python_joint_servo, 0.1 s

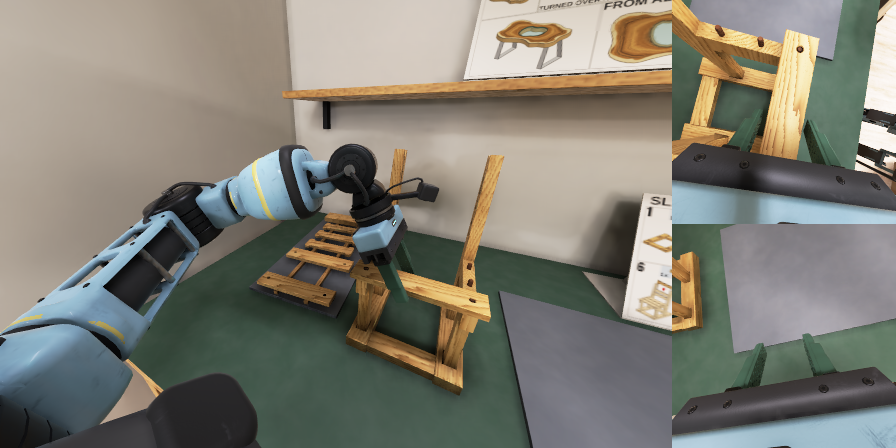R joints 104 57 -50 139 -108 96 57, 456 -214 150, 55 16 -82, 27 -96 -1, 52. L joints 129 55 -77 109 -71 79 -17, 501 182 178, 13 -46 -88, -96 -28 0, 59. Torso joints 342. Base. Head 43 26. Camera 203 63 434, 66 61 -44, 68 -73 0
right.servo_j([1.816, 1.000, -0.874, 2.428, -1.884, 1.674, 1.000])
right.gripper.move(0.052)
left.servo_j([2.246, 0.955, -1.339, 1.911, -1.239, 1.381, -0.291])
left.gripper.move(0.059)
torso.move(0.342)
base.move(0.000, 0.000, 0.000)
head.move(0.751, 0.455)

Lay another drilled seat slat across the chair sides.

left.servo_j([2.263, 0.949, -1.325, 1.896, -1.221, 1.405, -0.288])
head.move(0.750, 0.455)
